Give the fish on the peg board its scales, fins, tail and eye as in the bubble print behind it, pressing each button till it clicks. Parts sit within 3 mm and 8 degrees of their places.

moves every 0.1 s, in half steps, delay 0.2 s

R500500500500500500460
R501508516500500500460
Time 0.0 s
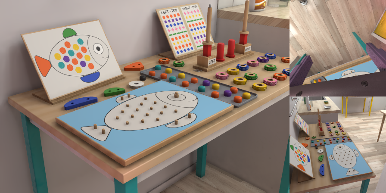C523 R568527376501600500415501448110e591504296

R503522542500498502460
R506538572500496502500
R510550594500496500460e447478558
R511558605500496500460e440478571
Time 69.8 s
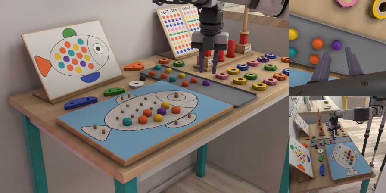C523 R550595519500600500596500472031e508515443

R498522502
R496540504
R498542504
R500532502
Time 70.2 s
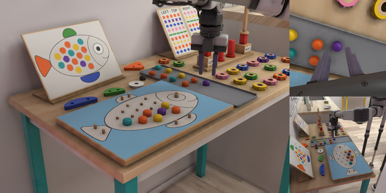C523 R549600520500600500596500472031e508517444

R500520500
R500512500
R500506500
hold
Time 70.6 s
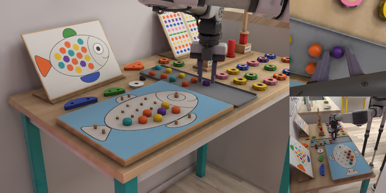C523 R549605520500600500596500472031e508520445

hold
R500500500500500500469
hold
hold
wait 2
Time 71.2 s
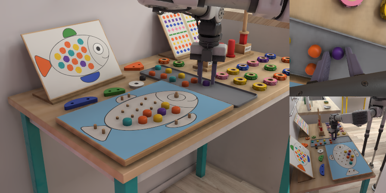C523 R549605520500600500596500472023e508520445

hold
R500488500
R500468500
R489454489
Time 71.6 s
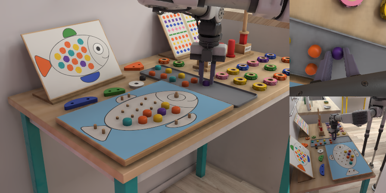C523 R549604520500600500596500472023e508519445

R474450470
R454456450
R438466431e506482399
R427480418e513490385
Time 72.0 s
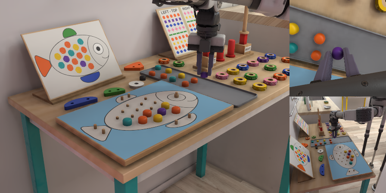C523 R544594514500600500596500472023e508513434

R421490410e520494380
R418496408
R416500406
R416502406
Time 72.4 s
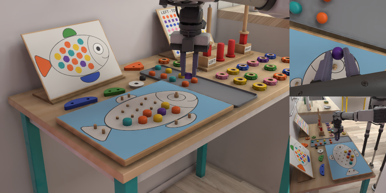C523 R528591495500600500596500472023e512512409

R416500408
R416500408
R416500406
R421502412
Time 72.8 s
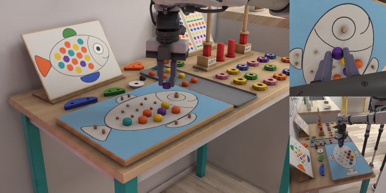C523 R510591475501600500596499472023e522511388

R427502420498500502500
R440504433
R456506449
R471506468
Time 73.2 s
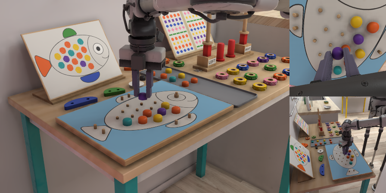C523 R494591457500600500596500472023e530512377

hold
hold
hold
R500500500
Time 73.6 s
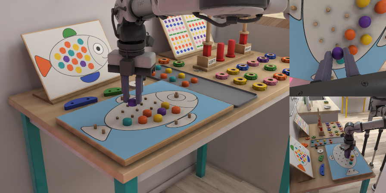C523 R491592453500600500596500472023e531512375

R500504500
R498518502
R496534504
R498534502
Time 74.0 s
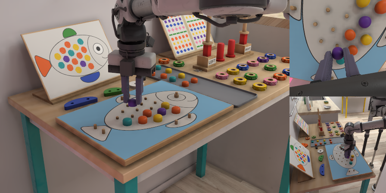C523 R491594453500600500596500472023e531513376

R500526500
R500518500
R500514500
R500512500
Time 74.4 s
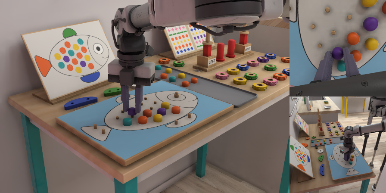C523 R490600453500600500596500472023e529516376

R500512500
R500512502
R500516502
R500516502
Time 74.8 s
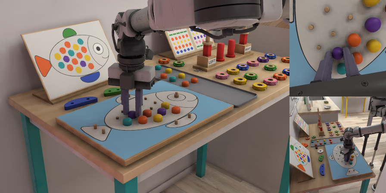C523 R490601453500600500596500472023e529517376

hold
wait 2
R498502500500500500500
hold
hold
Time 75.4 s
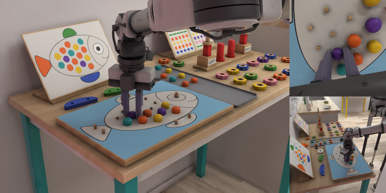C523 R490602453500600499596500472023e529517377

hold
R500500500500500500500
hold
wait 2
R500500500500500500510
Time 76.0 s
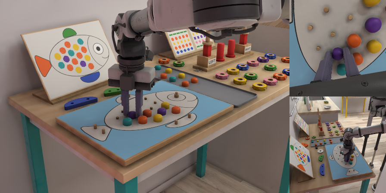C523 R490602453500600499596500472023e529517377

R500500500500500500508
hold
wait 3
R500496500
R500476500
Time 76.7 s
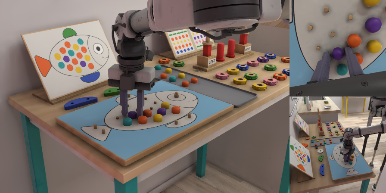C523 R490602453500600499596500472031e529517377

R502458504
R516456523500506500500
R532466548500512500500
R546480575500516500500
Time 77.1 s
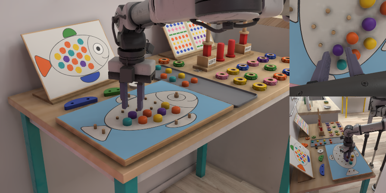C523 R492595455500600500595500470031e529513377

R557488590500520500500
R564494599502524500500
R569498605502524500500
R571500607500524498500
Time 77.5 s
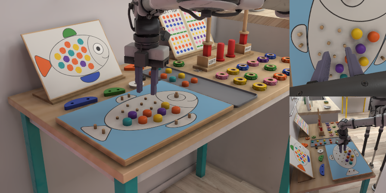C523 R503592474500600500590500456031e522512388

R571500609500526498500
R571502607500526500500
R569502605500524500500
R562504597502522500500
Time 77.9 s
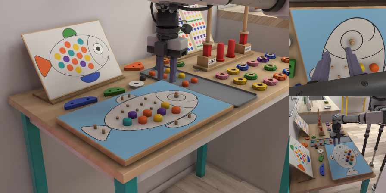C523 R518592497500600499580500440031e512512410

R553508584502520500500
R541516565502516500500
R530520546500510500500
R516514523
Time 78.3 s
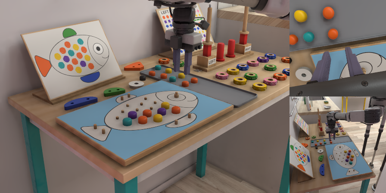C523 R530594515500600500571500429031e508515431

hold
R500500500502500500500
hold
R500504500
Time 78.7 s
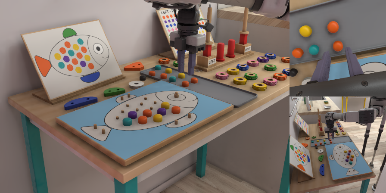C523 R532596518500600500569500428031e508516435

R498522498
R498538496
R500540498
R502532500
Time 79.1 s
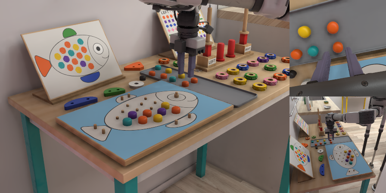C523 R532600518500600500569500428031e507518435

R500520500
R500510500
R500506500
hold
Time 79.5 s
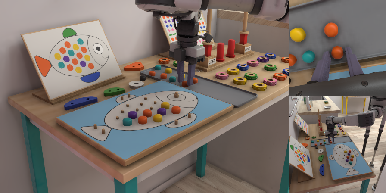C523 R532605518500600500569500428031e507521435

hold
R500498500500500500469
hold
hold
hold
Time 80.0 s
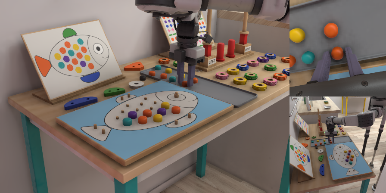C523 R532605518500600500569500428031e507521435

hold
hold
hold
R500488500
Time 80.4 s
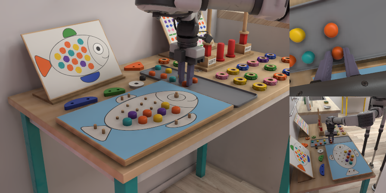C523 R532605518500600500569500428023e507521435

R500466500
R493452487
R479450466
R465458439e508482421
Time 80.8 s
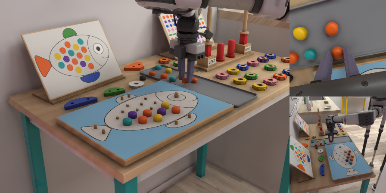C523 R531599517500600500569500428023e507517433

R455468419e514484403
R448480406
R444490398
R441496394
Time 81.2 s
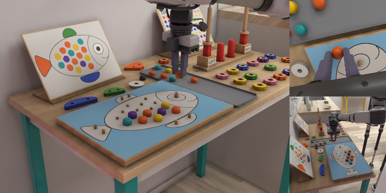C523 R522592501500600500569500428023e511513414

R441500394
R444502400
R449502410498500500500
R458504427
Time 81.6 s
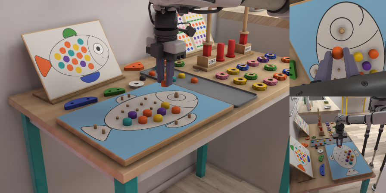C523 R510591478500600501569500428023e520512391

R469508444
R481506465
hold
hold
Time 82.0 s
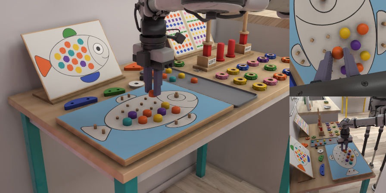C523 R503592465500600500569500428023e526512381

hold
R500502500
R500506500
R498520500
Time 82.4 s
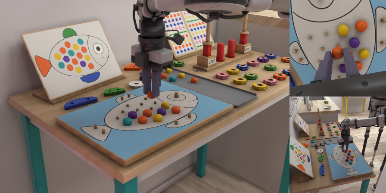C523 R503592465500600500569500428023e526512381

R498532500
R498532500
R500526500
R500518500
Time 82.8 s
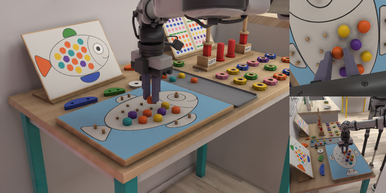C523 R503598465500600500569500428023e525515382

R500514500
R500512500
R500510500
R500512500
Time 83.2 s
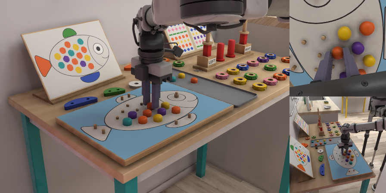C523 R503601465500600500569500428023e525517382

R500516500
R500518500
hold
hold
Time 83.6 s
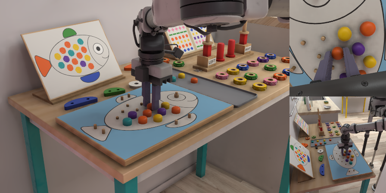C523 R503602465500600500569500428023e524517382

R500502500
hold
hold
hold
hold
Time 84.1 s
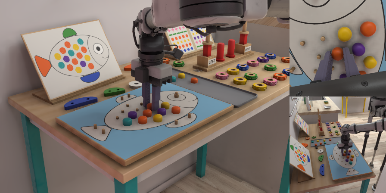C523 R503602465500600500569500428023e524517382

R500500500
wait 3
R500500500500500500510
R500500500500500500508
hold
hold
R500496500
R500482500
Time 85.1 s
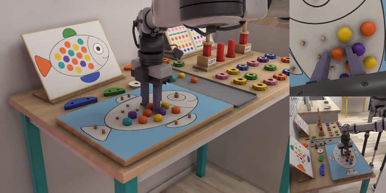C523 R503602465500600500569500428032e524517382

R496472504
R485480517
R478496526
R486508519
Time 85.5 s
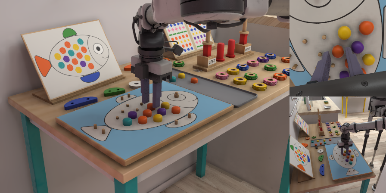C523 R502598466500600500569500428031e524515383

R495514506
R500516500
R500520500
R500526500
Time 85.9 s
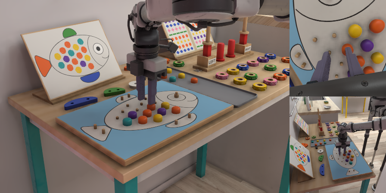C523 R500599469500600500569500428031e522516386

R500530498
hold
hold
R498504500
